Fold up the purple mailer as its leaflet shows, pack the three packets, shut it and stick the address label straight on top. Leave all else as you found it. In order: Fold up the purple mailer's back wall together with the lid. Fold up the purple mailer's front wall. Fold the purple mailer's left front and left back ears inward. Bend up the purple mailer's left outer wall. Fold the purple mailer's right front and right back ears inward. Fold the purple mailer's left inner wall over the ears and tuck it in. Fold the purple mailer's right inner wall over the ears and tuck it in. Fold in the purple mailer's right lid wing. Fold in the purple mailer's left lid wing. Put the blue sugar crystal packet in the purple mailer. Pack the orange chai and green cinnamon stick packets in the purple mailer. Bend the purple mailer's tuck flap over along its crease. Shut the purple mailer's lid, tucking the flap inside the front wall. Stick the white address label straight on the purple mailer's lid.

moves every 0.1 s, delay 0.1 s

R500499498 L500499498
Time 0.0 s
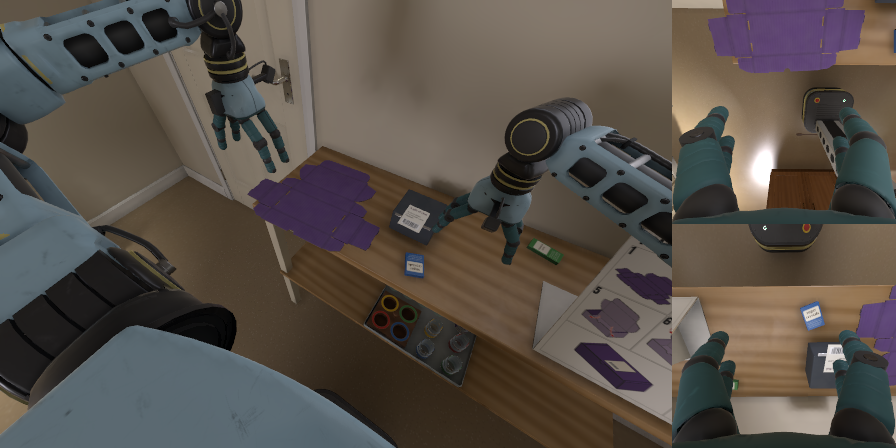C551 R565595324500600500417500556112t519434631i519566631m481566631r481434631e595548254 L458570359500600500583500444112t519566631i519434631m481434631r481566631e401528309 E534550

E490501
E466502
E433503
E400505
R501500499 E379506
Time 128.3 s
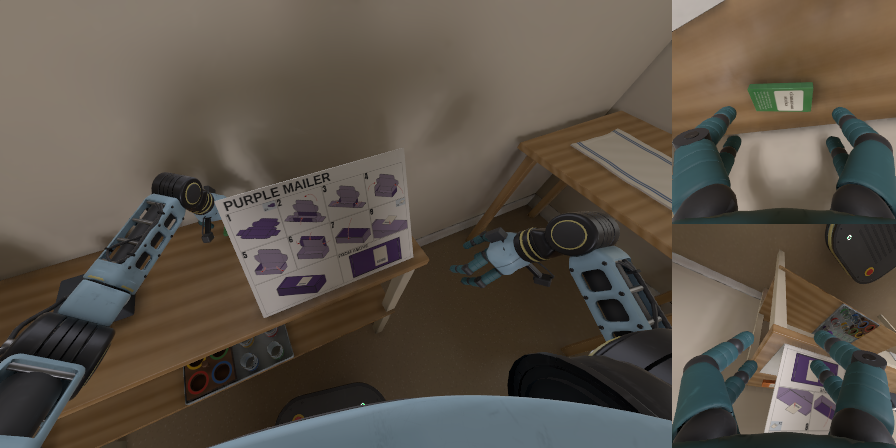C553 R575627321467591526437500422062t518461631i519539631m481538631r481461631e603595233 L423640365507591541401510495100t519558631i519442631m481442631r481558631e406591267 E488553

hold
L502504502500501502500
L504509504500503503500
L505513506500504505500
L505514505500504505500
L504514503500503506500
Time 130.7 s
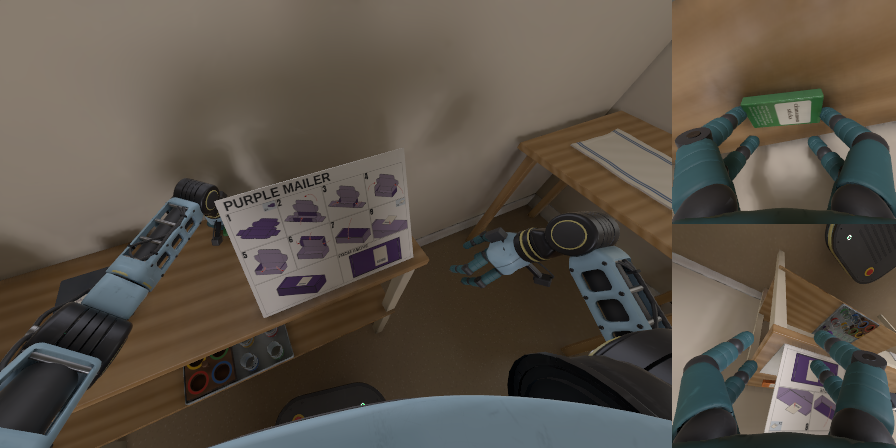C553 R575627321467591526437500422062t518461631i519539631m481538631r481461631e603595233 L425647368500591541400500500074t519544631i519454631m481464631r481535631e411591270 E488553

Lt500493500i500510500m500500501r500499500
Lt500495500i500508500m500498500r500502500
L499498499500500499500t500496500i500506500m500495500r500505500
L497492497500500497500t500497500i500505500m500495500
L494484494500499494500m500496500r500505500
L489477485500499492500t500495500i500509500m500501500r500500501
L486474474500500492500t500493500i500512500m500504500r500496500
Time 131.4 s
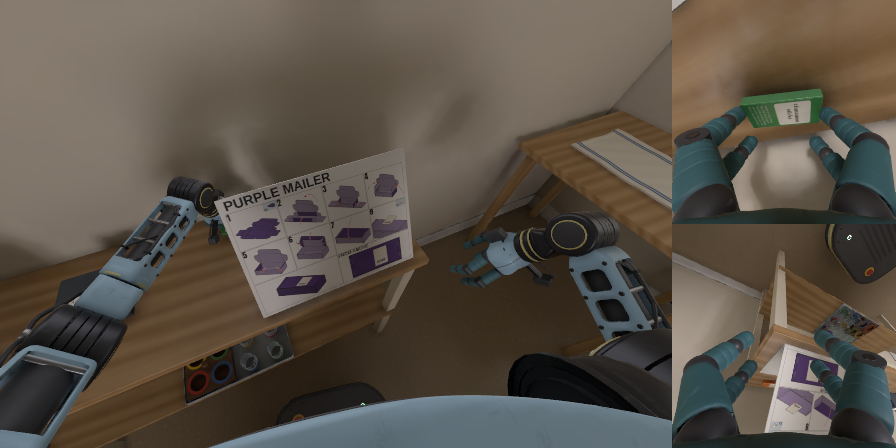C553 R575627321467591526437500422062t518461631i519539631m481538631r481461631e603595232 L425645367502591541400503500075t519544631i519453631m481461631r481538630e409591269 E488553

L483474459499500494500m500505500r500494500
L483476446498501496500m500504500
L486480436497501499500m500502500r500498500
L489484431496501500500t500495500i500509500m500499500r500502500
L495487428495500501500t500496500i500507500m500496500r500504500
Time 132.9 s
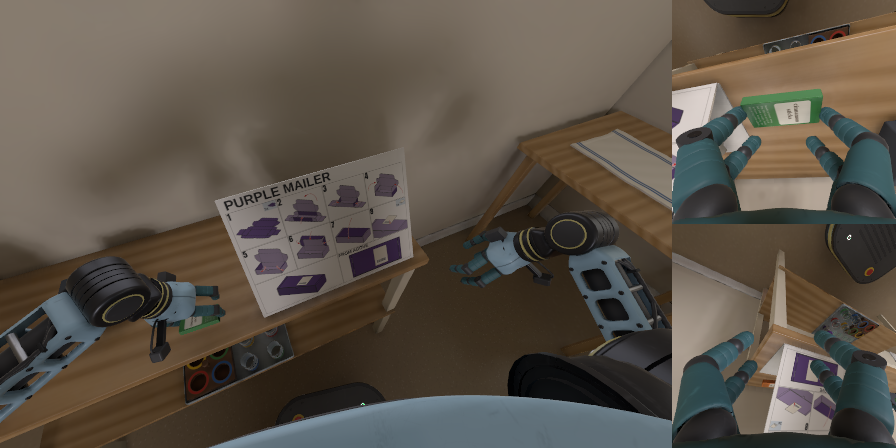C553 R575627322467591527437500422062t518461631i519539631m481538631r481461631e603595233 L427629295501598522402506481074t519544631i519454631m481466631r481534631e380582223 E488553

Lt500497500i500506500m500496500r500505500
Lm500495500
Lt500496500i500508500m500499500r500501500
Lt500493500i500511500m500503500r500497500
Li500512500m500505500r500495500
hold
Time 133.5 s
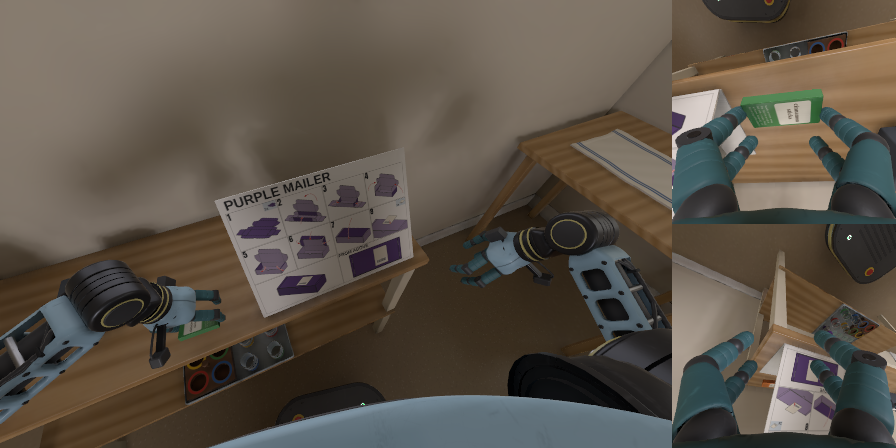C553 R575627322467591526437500422062t518461631i519539631m481538631r481461631e603595233 L427630294501598520402505480074t519544631i519454631m481462631r481537631e380582222 E488553

L501500499
Lt500494500i500509500m500499500r500501500
Lt500495500i500508500m500497500r500503500
L500499499t500496500i500506500m500495500r500505500
Lt500497500i500505500m500495500r500505500
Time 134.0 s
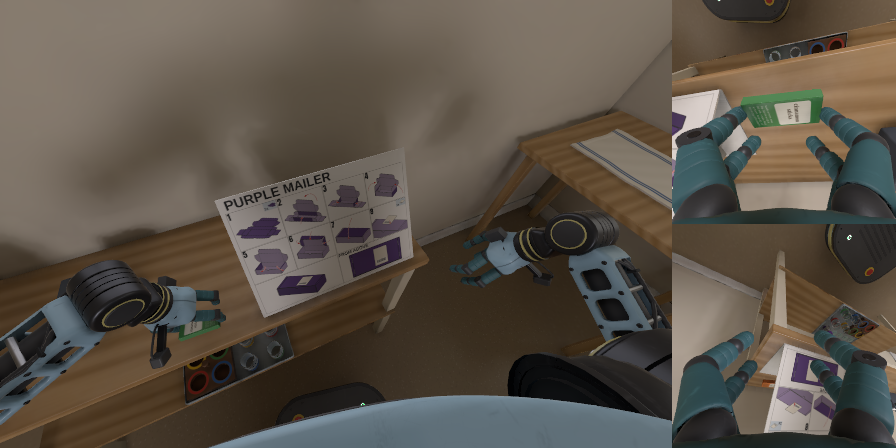C553 R575627322467591526437500422062t518461631i519539631m481538631r481461631e603595233 L428630294501598520402505480074t519544631i519454631m481465631r481534631e380582223 E488553

Li500506500m500497500r500503500
Lt500494500i500511500m500503500r500497500 B499499502
Lt500493500i500512500m500505500r500495500 B498494507
Lt500492500i500513500m500506499r500494499 B495487516
B493479525
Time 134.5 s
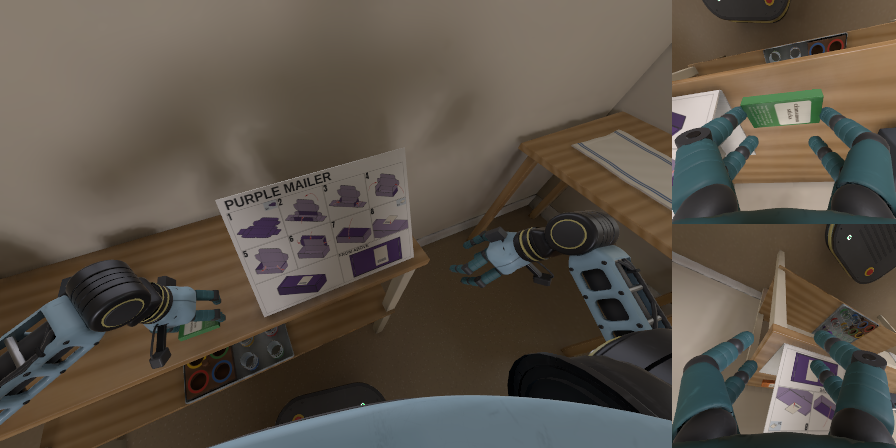C553 R575627321467591526437500422062t518461631i519539631m481538631r481461631e604595233 L428630294502598520402506480074t519544631i519454631m481463631r481536631e381582222 E488553

Lt500493500i500510500m500501500r500499500 B491472533
Lt500494500i500508500m500497500r500503500 B489466540
Lt500495500i500507500m500495500r500505500 B486460547
Lt500496500i500506500m500495500r500505500 B485454554
Li500506500m500496500 B484448561
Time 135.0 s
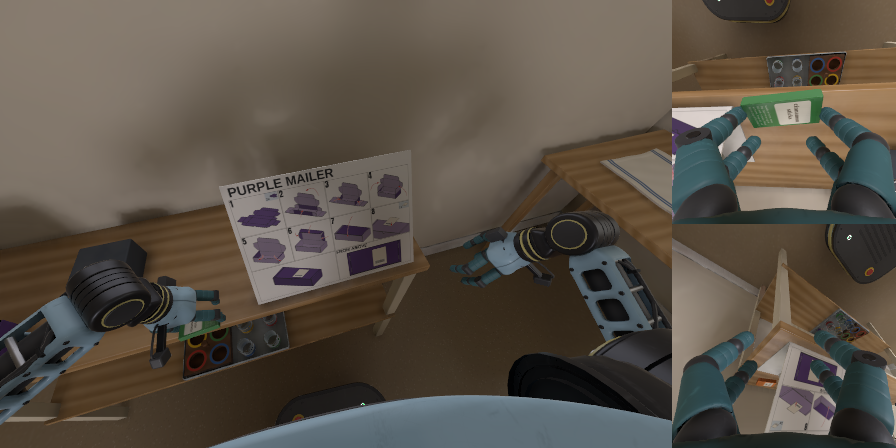C553 R575627321467591526437500422062t518461631i519539631m481538631r481461631e604595233 L428630293501598520402506480074t519544631i519454631m481465631r481535631e380582222 E488553

Lm500498500 B483443567
Lt500494500i500511500m500503500r500497500 B481439572
Lt500492500i500513500m500505500r500495500 B481436575
Lm500506500 B480433579
Li500512500m500503500 B480431581
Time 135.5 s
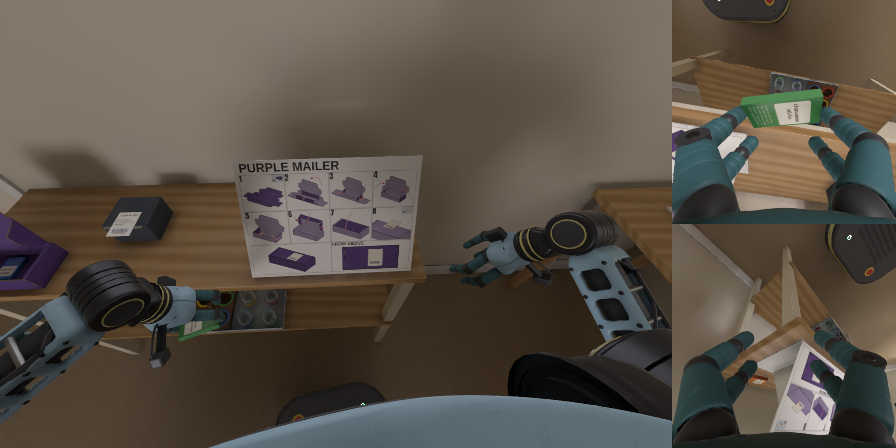C553 R575627322467591527437500422062t518461631i519539631m481538631r481461631e603595234 L428630294501598520402506480074t519544631i519454631m481464631r481536631e380582223 E488553

Lt500494500i500509500m500499500r500501500 B479429583
Lt500495500i500508500m500497500r500503500 B479429584
Lt500496500i500507500m500495500r500504500 B479429584
Lt500497500i500506500r500504500 B480430583
Lm500496500r500504500 B480431581
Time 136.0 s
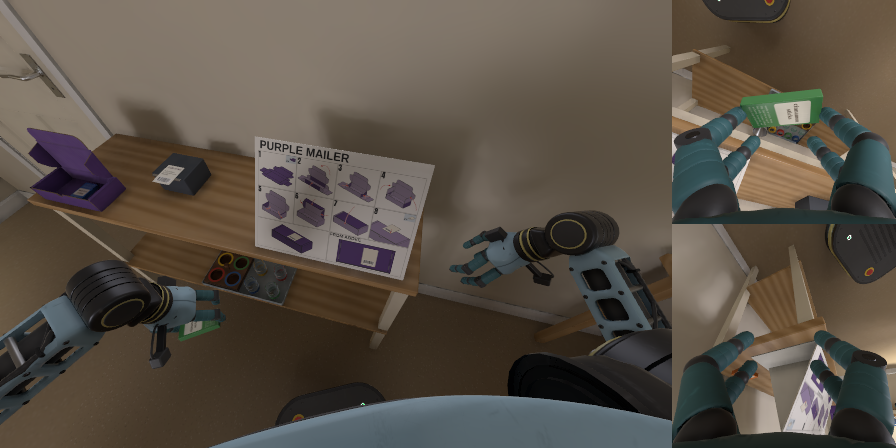C553 R575627322467591527437500422062t518461631i519539631m481538631r481461631e603595234 L428629294501598520402505480074t519544631i519454631m481464631r481535631e380582223 E488553

Lt500496500m500499500r500502500 B480433578
Lt500494500i500511500m500503500r500497500 B481437574
Lt500492500i500513500m500506500r500494500 B482441570
B483445565
Li500511500m500503500r500497500 B484450559
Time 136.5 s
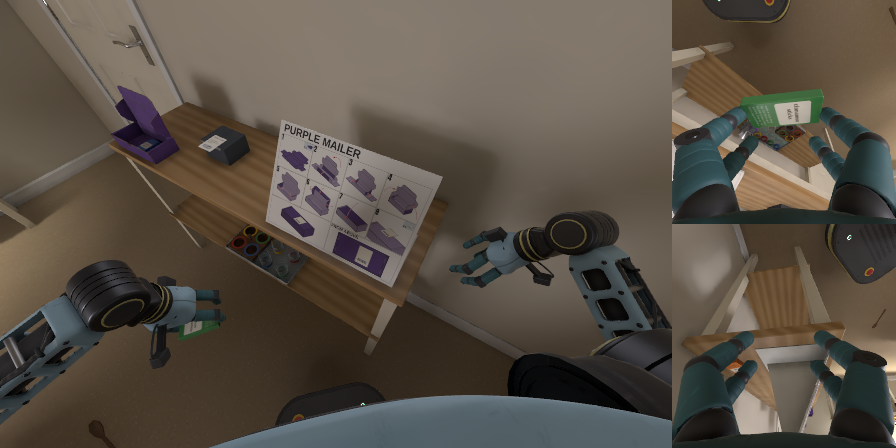C553 R575627322467590527437500422062t518461631i519539631m481538631r481461631e602595234 L427629294501598520402505480074t519544631i519454630m481464631r481536631e379582223 E488553

Lt500494500i500509500m500499500r500501500 B486456552
Lt500495500i500508500m500496500r500503500 B488462545
Lt500496500i500507500m500495500r500505500 B489468538
Li500506500 B491475530
Lt500497500m500497500r500504500 B493482522
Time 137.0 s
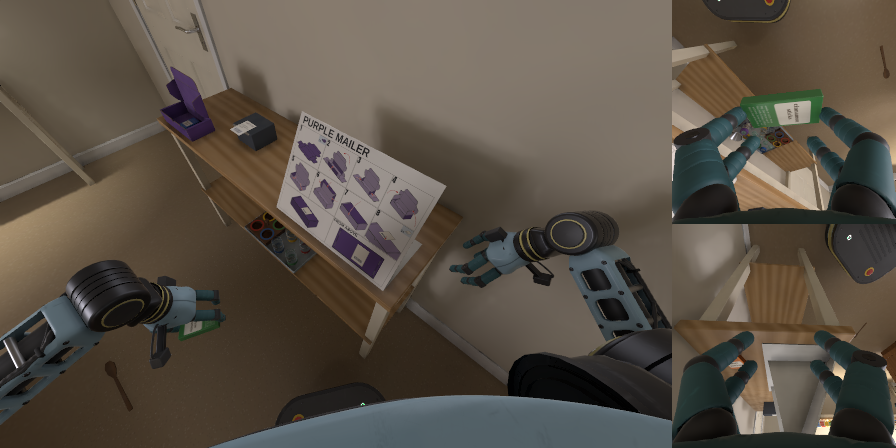C553 R575627322467590526437500422062t518461631i519539631m481538631r481461631e602595233 L427629294501598520402505480074t519544631i519454630m481464631r481536631e379582223 E488553

Lt500496500i500507501m500499500r500501500 B496489513
Lt500494500i500510501m500502500r500498500
Lt500493500i500512500m500505500r500495500
Lt500492500i500513500m500506500r500494500
Li500512500m500504500
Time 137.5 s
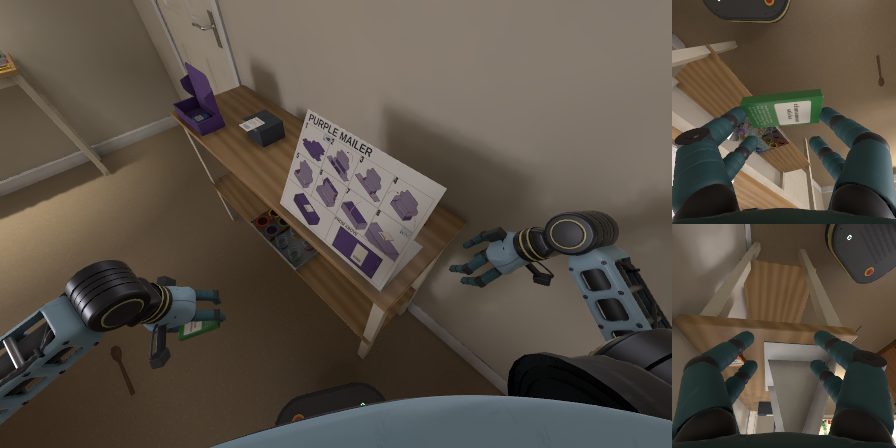C553 R575627322467591526437500422062t518461631i519539631m481538631r481461631e603595233 L427629294501598520402505480074t519544631i519454631m481463631r481537631e379582222 E488553

Lt500493500i500510500m500501500r500499500
Lt500495500i500508500m500497500r500503500
Li500507500m500496500r500504500
Lt500496500i500506500m500495500r500505500
Lm500496500
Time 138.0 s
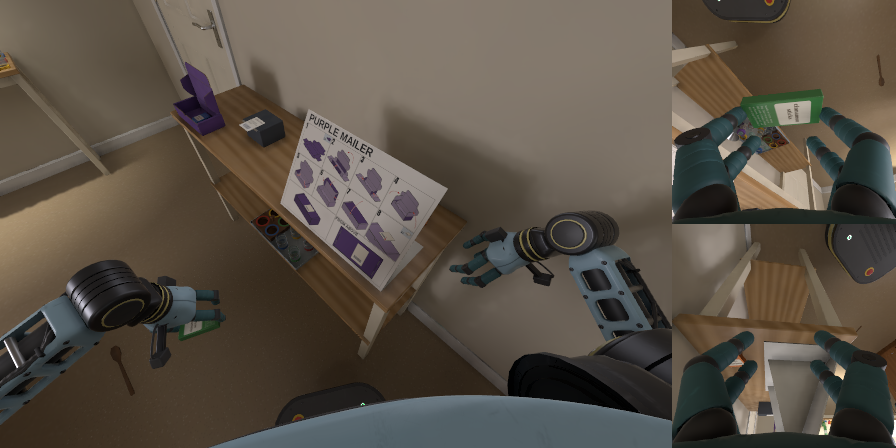C553 R575627322467591527437500422062t518461631i519539631m481538631r481461631e603595233 L428629294501598520402505480074t519544631i519454631m481465631r481535631e380582223 E488553

Lt500497500i500505500r500503500
Lt500495500i500508500m500500501r500500501
Lt500493500i500511500m500504500r500496500
Li500513501m500506500r500494500
R500500503t500493500i500507500m500508500r500493500 Lt500492500
R501503519500499500500t500491500i500508500m500509500r500492500 Lt500493501i500511501m500502500r500498500
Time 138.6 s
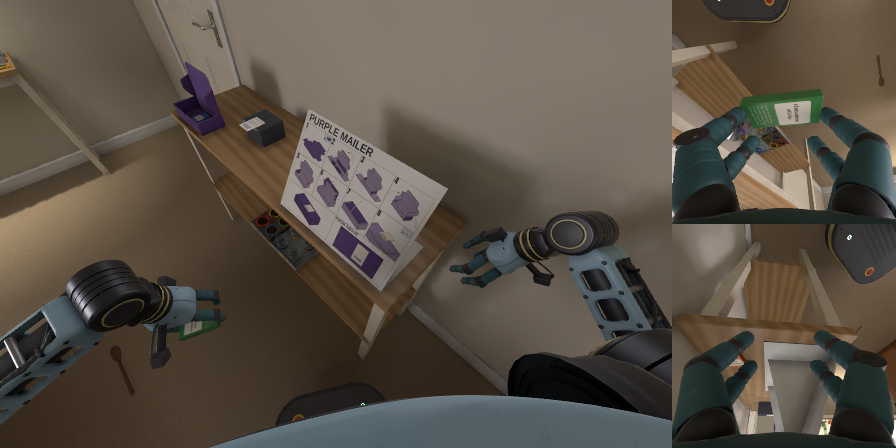C553 R575627322467591526437500422062t518461631i519539631m481538631r481461631e603595233 L428630294501598520402505480074t519544631i519454631m481464631r481535631e380582223 E488553

R503506537501498501500 Lt500494500i500509500m500498500r500502500
R504508551501498501500m500504500 Lt500496500i500507500m500496500r500504500
R505508556502498501500t500499500 Li500506500m500495500r500505500
R505508557502498501500 Lt500497500
R504508557502498501500e496498553 Lt500496500i500507500m500498500r500502500
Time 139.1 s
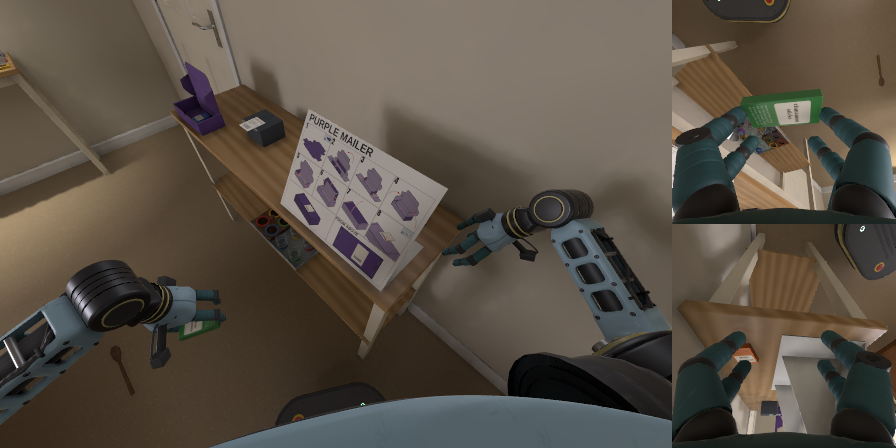C553 R576630338465590526439499420078t518453631i519547631m481547631r481453631e606594247 L428630294501598520402505480075t519544631i519453631m481463631r481537631e380582222 E488553

R501508554502498501500e491499552 Lt500493500i500511500m500503500r500497500
R497508551e486500549 Lt500492500i500513500m500505500r500495500
R489508546501499500500 Lm500506500r500495500
R482509540 Li500512500m500503500
R477509537501500499500 Lt500494500i500510500m500499500r500501500
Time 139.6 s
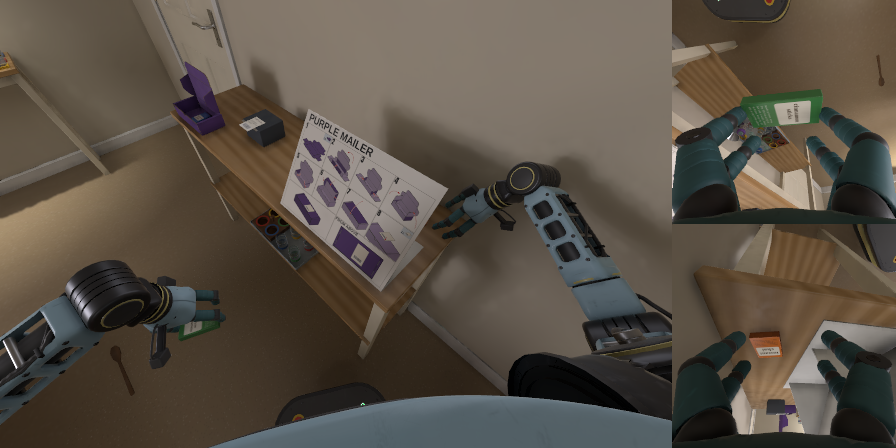C553 R575634359463589526442499419079t518452631i519547631m481547631r481453631e603594267 L428629293501598520402505480074t519544631i519454631m481466631r481534631e380582222 E488553

R475509535501500498500 Lt500495500i500508500m500497500r500503500
R474509534 Lt500496500i500507500m500496500r500504500
R475508531 Li500506500m500496500r500504500
R482505522500500499500 Lt500497500m500496500r500504500
Lm500498500r500502500
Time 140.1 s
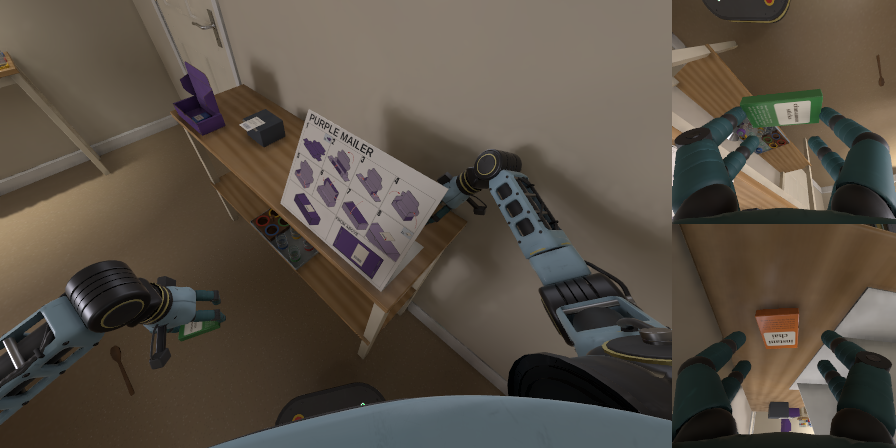C553 R567638372464590525442500419079t518452631i519547631m481547631r481453631e593594282 L428629293501598520402505480074t519544631i519453631m481463631r481536631e380582222 E488553

R496500503 Lt500494500i500511500m500502500r500498500
Lt500492500i500513500m500505500r500495500
Li500513500m500506500r500494500
Li500512500m500503500r500496500
R498503502 Lt500494500i500510500m500499500r500500499
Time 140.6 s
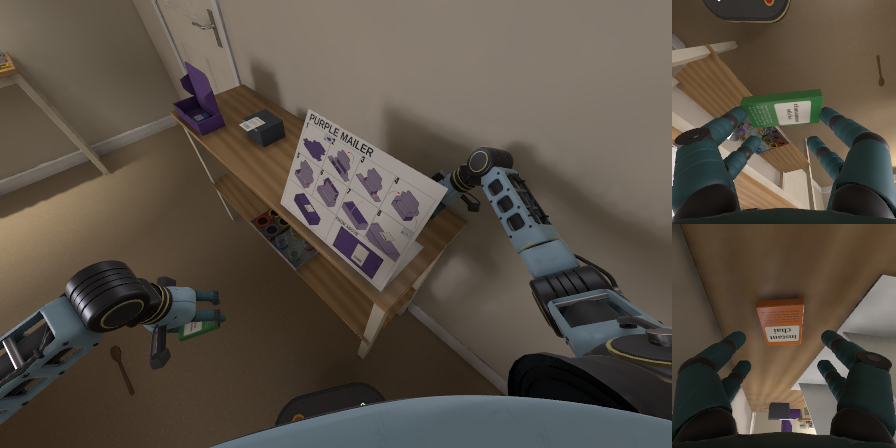C553 R564638375465590525442500419079t518452631i519547631m481547631r481453631e591593285 L428629293501598520402505480074t519544631i519454631m481466631r481534631e380582222 E488553

R494509506500499500500 Lt500495500i500508500m500497500r500503500
R491514509500498499500 Lt500496500i500507500m500496500r500504500
R490517509500498499500 Li500506500m500496500r500504500
R491518507499498499500 Lt500497500m500496500r500504500
R494518505 Lm500498500r500502500
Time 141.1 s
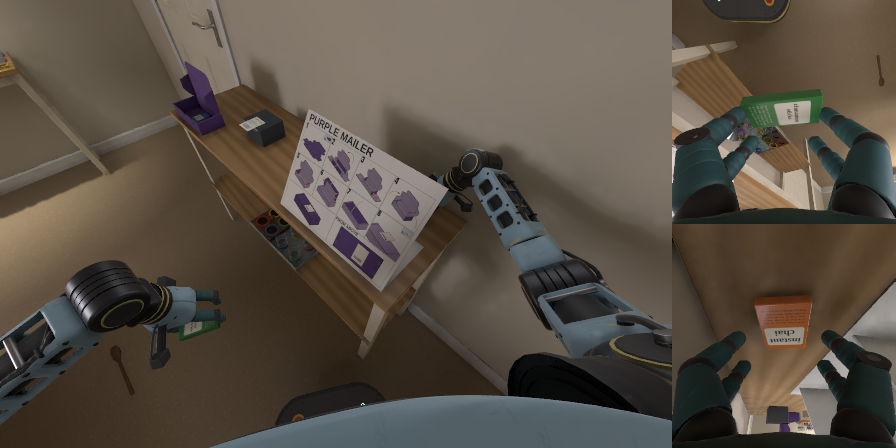C553 R562643378465590524444500417079t518452631i519547631m481547631r481453631e588593288 L428629293501598520402505480075t519544631i519453631m481462631r481537631e380582222 E488553

R496515502 Lt500495500i500509500m500502500r500499500
Lt500493500i500512500m500505500r500495500
Lt500492500i500513500m500506500r500494500
hold
Lt500493501i500510501m500501500r500499500
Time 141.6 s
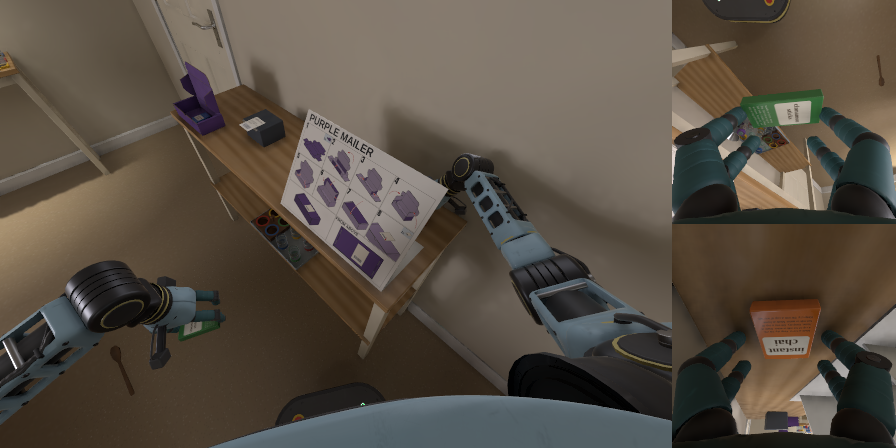C553 R560648379465591524444500417079t518452631i519547631m481547631r481453631e585594290 L428629293501598520402505480074t519544631i519454631m481465631r481534631e380582222 E488553

Lt500495500i500508500m500497500r500503500
Rt500507500i500493500m500492500r500507500 Lt500496500i500507500m500495500r500505500
Rt500512500i500488500m500488500r500512500 Lt500497500i500506500m500495500r500505500
Rt500512500m500488500r500512500 Lm500496500r500504500
Rt500512500i500488500m500488500r500512500 Lt500496500i500507501m500499500r500501500
Rt500511500i500488500m500495500r500505500 Lt500493500i500512500m500504500r500496500
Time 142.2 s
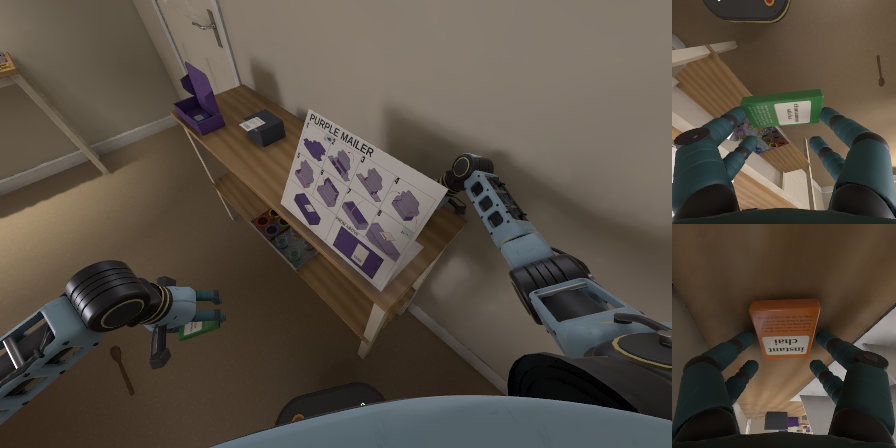C553 R560647380465591523444500417062t518462631i519540631m481537631r481463631e585593290 L428630293501598520402505480075t519544631i519453631m481461631r481538631e380582222 E488553

Rt500505500m500495500r500505500 Lt500492500i500513500m500506500r500494500
Rt500505500i500495500m500496500r500504500
Rt500502499r500504499 Li500512500
Rt500506499i500491499m500492499r500508499 Lt500494500i500510500m500499500r500501500
Lt500495500i500508500m500497500r500503500
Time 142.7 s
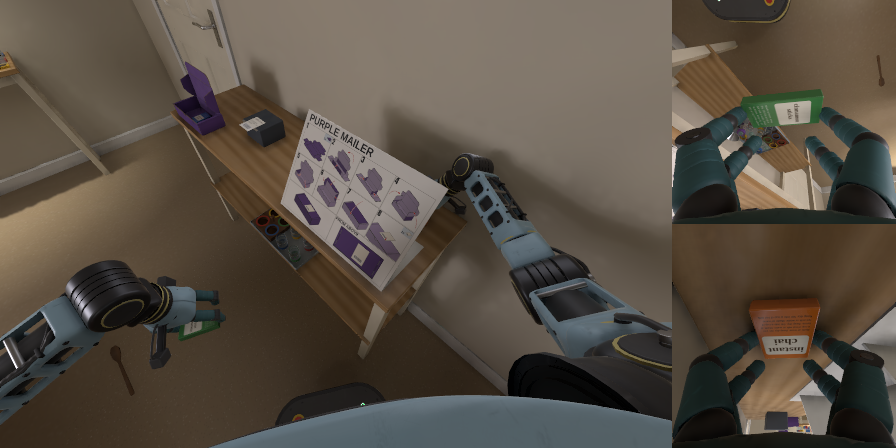C553 R560647380465591523444500417053t518468631i519536631m481530631r481470631e585593290 L428630293501598520402505480074t519544631i519454631m481466631r481533631e380582222 E488553

Rt500507500i500489499m500493499r500507499 Lt500496500i500507500m500495500r500505500
R501502499501500500500m500495499r500505499 Li500506500r500505500
Lt500497500i500505500m500496500
R500502499 Lt500495500i500507501m500499500r500501500
Lt500493500i500512501m500504500r500496500
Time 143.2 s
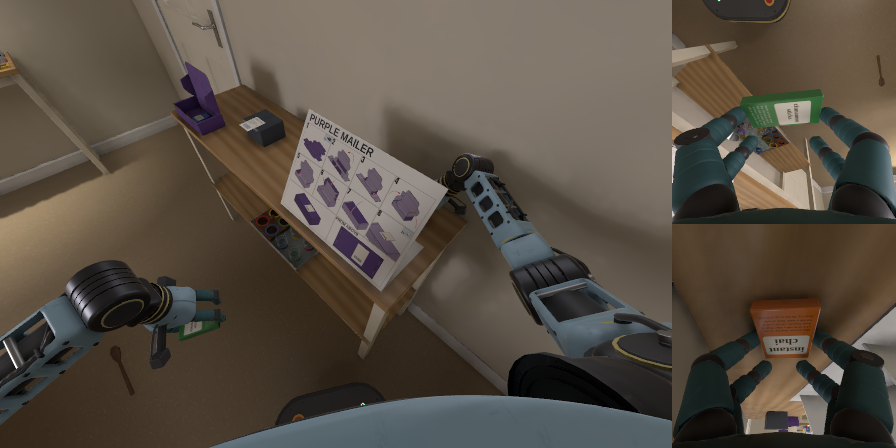C553 R560647380465591524444500417051t518469631i519536631m481522630r481478630e585594290 L428630293501598520402505480075t519544631i519453631m481462631r481538631e380582222 E488553

Lt500492500i500513500m500506500r500494500
Li500513500
R502496497 Li500512500r500497500
R506488494 Lt500494500i500510500m500499500r500501500
R513478488501500501500i500490499m500501500r500499500 Lt500495500i500508500m500496500r500504500
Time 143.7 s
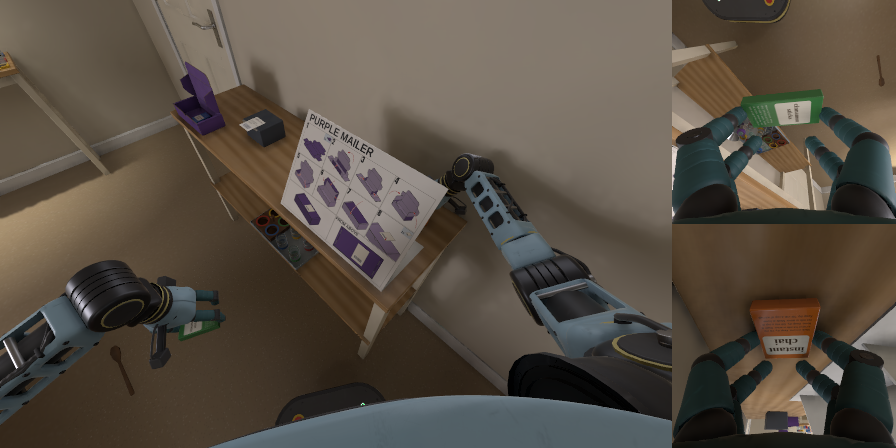C553 R561647379465591524444500417051t518469631i519535631m481521630r481479630e585594290 L428630293501598520402505480074t519544631i519454631m481467631r481533631e380582222 E488553

R520471479501500502500 Lt500496500i500507500m500495500r500505500
R526470468 Li500506500m500495500r500505500
R530473458501500502500 Lt500497500i500505500
R532477450e535499453 Lt500495500i500508500m500500499r500499500
R531480445t501507499i500489499m500499500r500501500 Lt500493500i500512500m500504500r500495500
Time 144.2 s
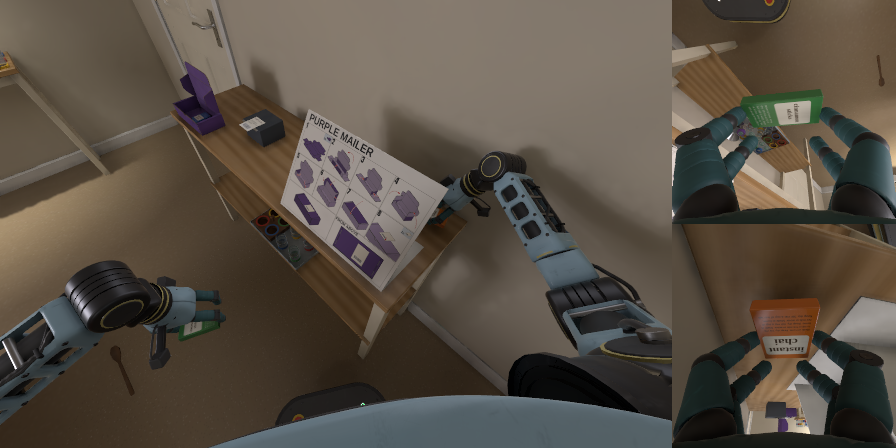C553 R569637368463590526443500418050t518469631i519535631m481522630r481478630e595593280 L428629293501598520402505480075t519544631i519453631m481462631r481538631e380582222 E488553

R525483440500500501500 Lt500492500i500513500m500506500r500494500
R515486436499502500500
R506488433499503500500e515500438 Lt500493500i500511500m500501500r500499500
R501489431498504499500t500506499i500490499e506502437 Lt500495500i500509500m500498500r500502500
R498490430498504499500m500501500r500499500e499504435 Li500507500m500496500r500504500
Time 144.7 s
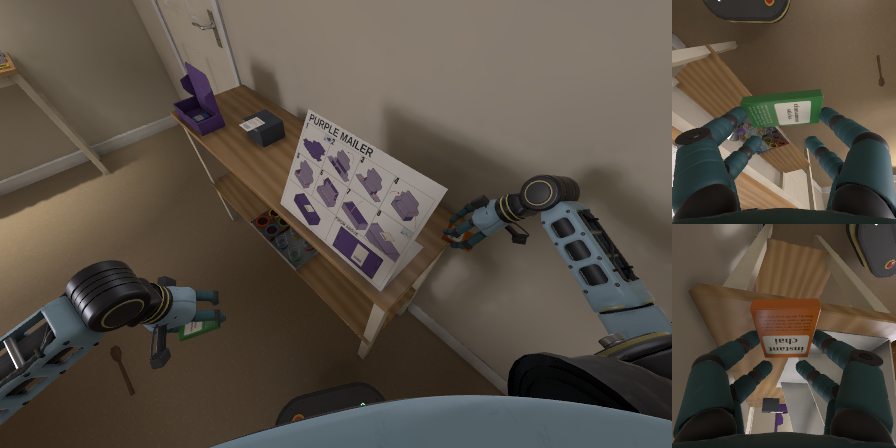C553 R577631344464589527441501419050t519469631i519535631m481521630r481479630e607593257 L428630293501598520402505480074t519544631i519454631m481466631r481533631e380582222 E488553

R498491429498505498500i500491499e493502434 Lt500496500i500506500m500495500r500505500
R498493443t500505499m500502500r500498500 Lt500497500
R500495464 Li500505500m500497500r500504500
R500498484t500506499i500490499m500499500r500500501 Lt500495500i500508500m500501500r500499500
Ri500489499r500502500 Lt500493500i500512500m500504500r500496500
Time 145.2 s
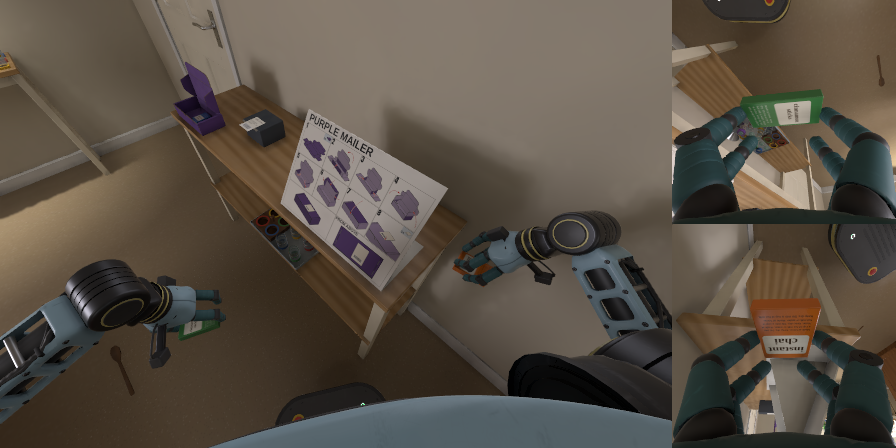C553 R576627322467590528437501422051t519469631i519535631m481523630r481477630e605594233 L428629294501598520402505480075t519544631i519453631m481461631r481538631e380582223 E488553

R500500499499500500500t499507499 Lt500492500i500513500m500506499r500494499
hold
Lt500493500i500511500m500501500r500499500
Lt500495501i500508501m500497501r500503501 B500501499
Rt500506499i501490499m500501500r500499500 Lt500496501i500507501m500495501r500505501 B501504494
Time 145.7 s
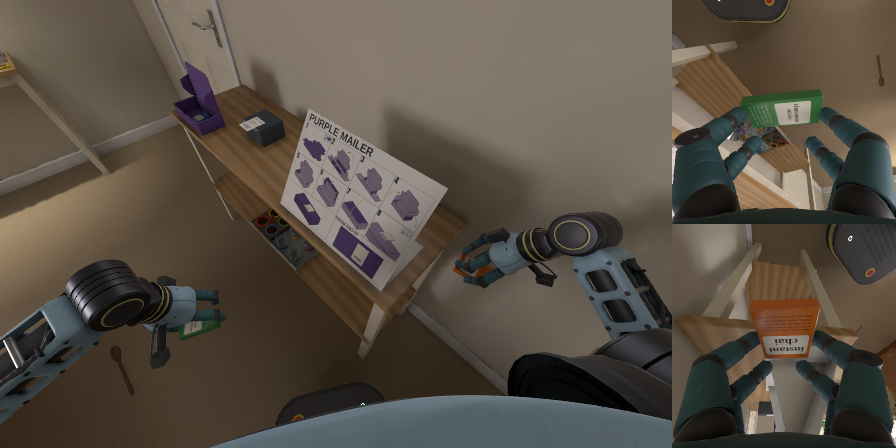C553 R576627321467590527437500422050t518469631i519535631m481521630r481479630e605593232 L428629294501598520402505480074t519544631i519454631m481466631r481533630e380582223 E488553

Ri501491499 Lt500497500i500506500 B503510485
Rt500505499i501491499r500498500 Lt500496500 B506517473
Ri501491499m500501500 Lt500493500i500512500m500503500r500497500 B509525462
Lt500492500i500513500m500505499r500495499 B512531453
Rt500507499i501489499m500499500r500502500 B514536445
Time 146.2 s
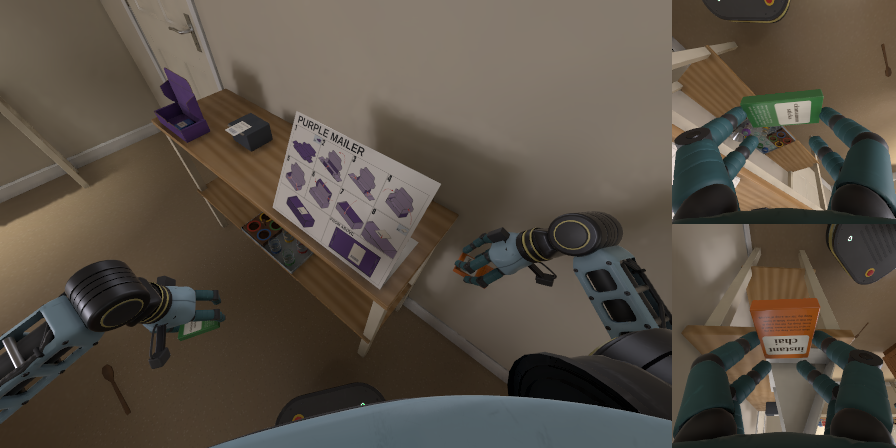C553 R576627321467590527437500422051t518469631i519535631m481522630r481477630e605593234 L427629294501598520402505480074t519544631i519454631m481463631r481536631e381582220 E488553

B515541437
Rm500498500 Lt500493500i500510500m500499500r500500501 B517545430
Ri501489498 Lt500495500i500508501m500497501r500503501 B519548424
Lt500496500i500507501m500496501r500504501 B520550420
Li500506500m500496500r500504500 B521552418
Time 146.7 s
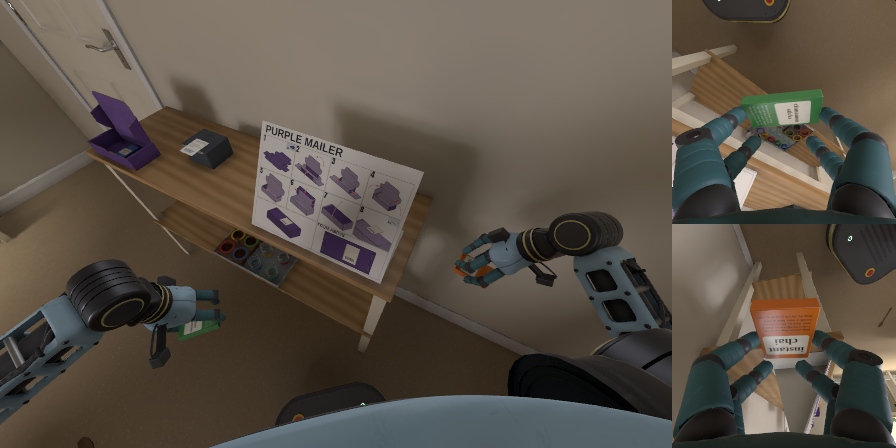C553 R576627321467590527437500422050t518469631i519535631m481521630r481479630e607593236 L427629294501598520402505480074t519544631i519454631m481465631r481535631e382582219 E488553

Rt500506499i501490499m500501500r500499500 Lm500497500 B521553418
R500500500i501491499m500502500r500498500 Lt500494500i500511500m500501500r500499500 B521553419
Rt500505499 Lt500493500i500513500m500505500r500496500 B520551420
Lt500492500r500495500 B519548424
Rt500506499i501490499 B518545429
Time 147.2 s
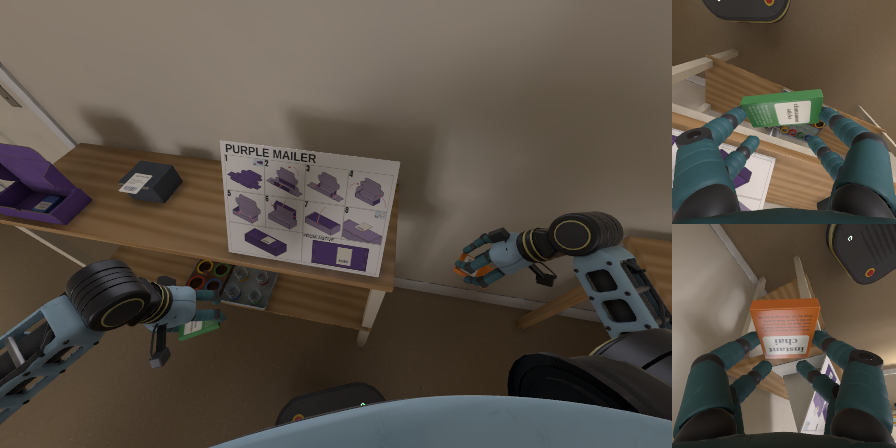C553 R576627321467590527437500422050t518469631i519535631m481522630r481478630e607593235 L428629294501598520402506480074t519544631i519454631m481465631r481535631e383582219 E489553

Ri501489499m500499500r500501500 Lt500493500i500511500m500501500r500499500 B516542435
Rt500507499m500498500r500502500 Lt500495500i500509500m500498500r500502500 B514537442
Lt500496500i500508500m500496500r500504500 B512531451
Li500507500m500495500r500505500 B509525461
Lt500497500i500506500m500495500 B506519471
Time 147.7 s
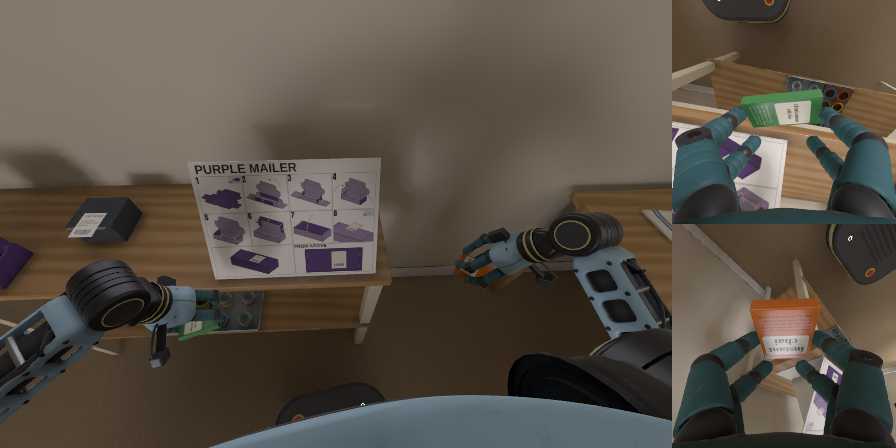C553 R576627321467591527437500422050t518469631i519535631m481521630r481479630e607593234 L428630294502598520402506480074t519544631i519454631m481465631r481535631e382582221 E489553

Lt500496500i500507500m500498500r500502500 B504512482
Rt500506499i501490499m500501500r500499500 Lt500492500i500512500m500504500r500496500
Rm500502500r500498500 Li500513500m500506499r500495499 B501503499
Ri500491499 Lr500495499 B500507500
Li500512500m500502500 B501514499
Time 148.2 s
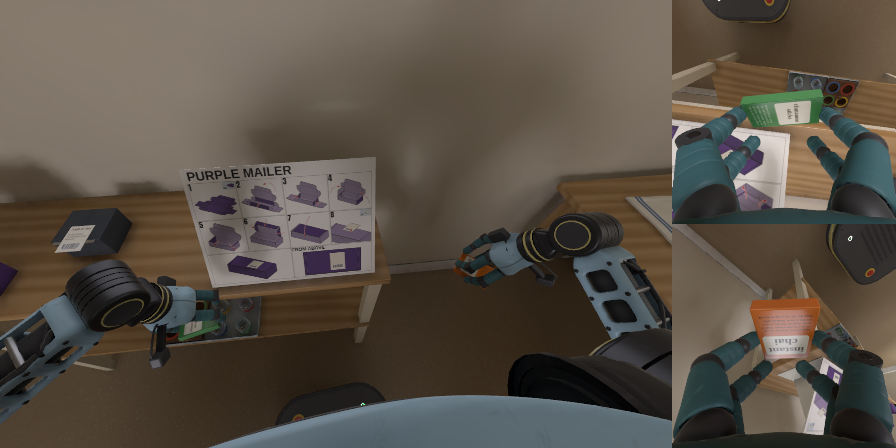C553 R576627321467590527437500422050t518469631i519535631m481522630r481478630e604593232 L427629293501598520402505480074t519544631i519454631m481466631r481534631e380582222 E488553

Ri500489499m500499500r500501500 Lt500494500i500510500m500498500r500501500 B501520499
Lt500495500i500508500m500496500r500504500 B502526499
Rt500507499 Lt500496500i500507500m500495500 B503531498
Ri500489498 Lt500497500i500506500r500505500 B503536498
B503541497
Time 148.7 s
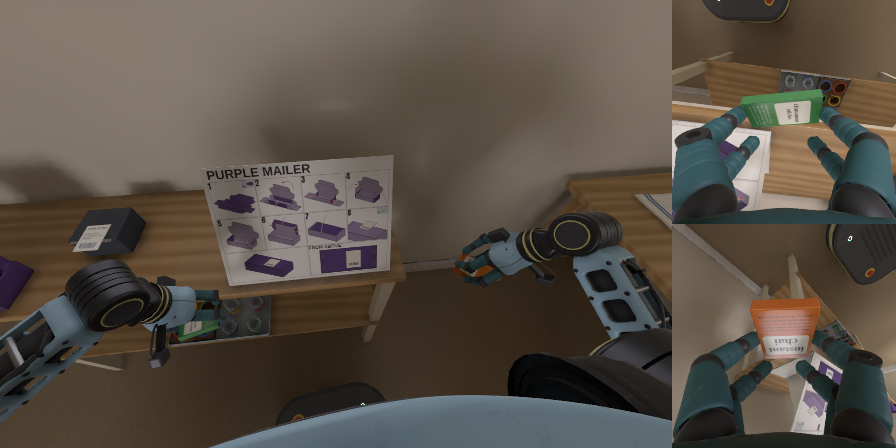C553 R576627321467590527437500422050t518469631i519535632m481521630r481479630e606593233 L427629294501598520402505480074t519544631i519454631m481463631r481536631e381582223 E488553

Lt500494500i500510500m500501500r500499500 B504546497
Lt500492500i500513500m500505500r500495500 B505550497
B505554497
Rt500506499i500490499m500501500r500499500 Lr500496500 B504558497
Lt500494500i500510500m500501500r500499500 B505562496
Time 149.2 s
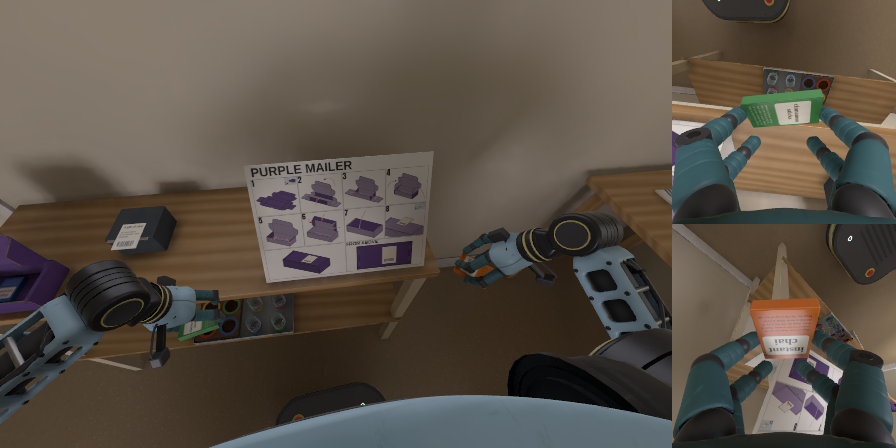C553 R576627321467590527437500422050t518469631i519535631m481521630r481479630e607593233 L427629294501598520402505480074t519544631i519454631m481466631r481534631e383582223 E488553

Lt500495500i500509500m500497500r500502500 B505565496
Lt500496500i500507500m500496500r500504500 B506568496
Ri500489499m500499500r500501500 Li500506500m500495500r500505500 B506570496
Rt501507499 Lt500497500 B506572496
Lt500496500m500499500r500502500 B506574496
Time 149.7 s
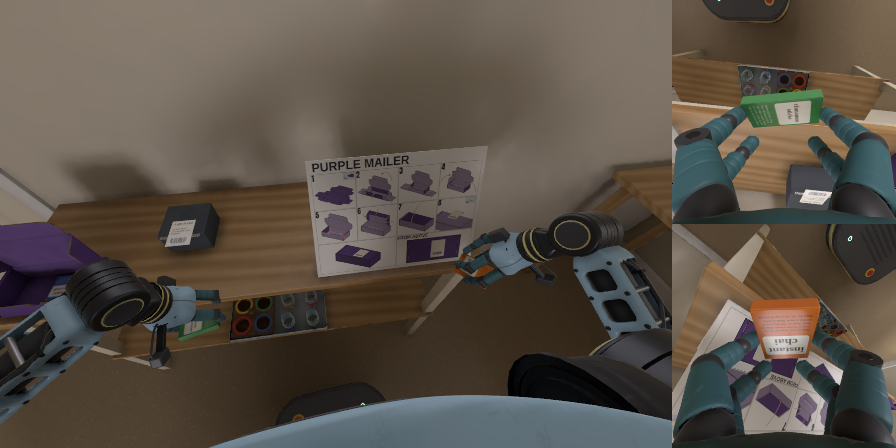C553 R576627321467590527437500422050t518469631i519535631m481521630r481478630e608593233 L428629294501598520402505480074t519544631i519454631m481463631r481537631e383582223 E488553

Lt500494500i500511500m500503500r500497500 B506575495
Lt500492500i500513500m500505500r500495500 B507575495
Lm500505500r500495500 B507575495
Li500512500m500503500r500497500 B506575496
Rt499506499i501490499m500501500r500499500 Lt500494500i500509500m500499500r500501500 B506574496
